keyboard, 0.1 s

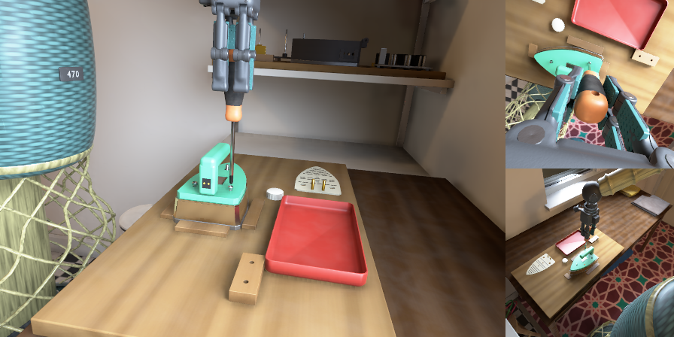R -26 34 525, 0 100 1, -14 1 -99, 31. Camera 280, 2 31 95, 100 -5 0

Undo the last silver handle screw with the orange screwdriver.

> a1 w1 e12 x10
